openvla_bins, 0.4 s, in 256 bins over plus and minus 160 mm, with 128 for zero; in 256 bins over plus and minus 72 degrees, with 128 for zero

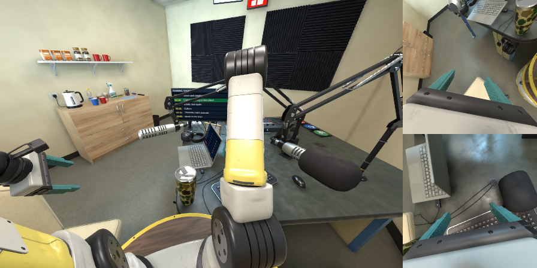R 194 123 840, -16 74 65, 96 -4 28, 110. L -450 145 462, -1 38 93, 53 79 -32, 84. Camera 660, 0 -89 -47

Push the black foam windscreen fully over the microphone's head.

201 118 140 144 138 90 255 127 130 126 128 128 128 195
